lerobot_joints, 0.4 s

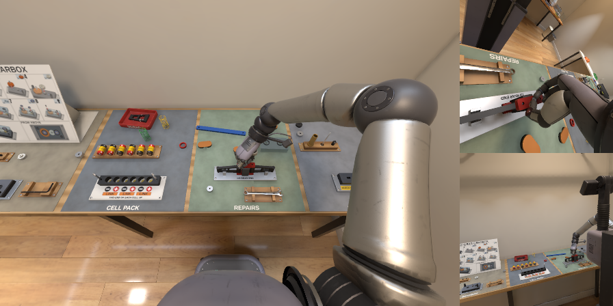R joints 118 19 27 88 -4 -57 -121, 444 -56 67, 1 -1 -100, -62 79 -1, 0, tips 14 29 90, 15 48 91, 6 36 55, -8 34 50. Torso joints 780. Base. Head 0 56. Camera 122 -2 619, 56 0 -83, 0 -100 0
{"j1.pos": 117.9, "j2.pos": 18.7, "j3.pos": 27.4, "j4.pos": 87.6, "j5.pos": -3.8, "j6.pos": -56.9, "j7.pos": -121.3, "grip.pos": 0, "thumb_x.pos": 14.4, "thumb_y.pos": 28.9, "thumb_z.pos": 89.8, "index_x.pos": 15.4, "index_y.pos": 47.6, "index_z.pos": 91.5, "middle_x.pos": 5.7, "middle_y.pos": 36.2, "middle_z.pos": 55.0, "ring_x.pos": -8.3, "ring_y.pos": 34.1, "ring_z.pos": 49.6, "t1.pos": 779.9, "forward.pos": 0.0, "left.pos": 0.0, "turn_left.pos": 0.0, "pan.pos": 0.1, "tilt.pos": 55.9}

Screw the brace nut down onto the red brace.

{"j1.pos": 128.4, "j2.pos": 27.5, "j3.pos": 21.0, "j4.pos": 112.0, "j5.pos": 13.1, "j6.pos": -13.3, "j7.pos": -94.2, "grip.pos": 0, "thumb_x.pos": 14.7, "thumb_y.pos": 33.8, "thumb_z.pos": 87.5, "index_x.pos": 16.4, "index_y.pos": 42.0, "index_z.pos": 88.3, "middle_x.pos": 5.7, "middle_y.pos": 36.7, "middle_z.pos": 53.9, "ring_x.pos": -8.2, "ring_y.pos": 35.1, "ring_z.pos": 47.9, "t1.pos": 779.8, "forward.pos": 0.0, "left.pos": 0.1, "turn_left.pos": 0.0, "pan.pos": 0.0, "tilt.pos": 55.8}
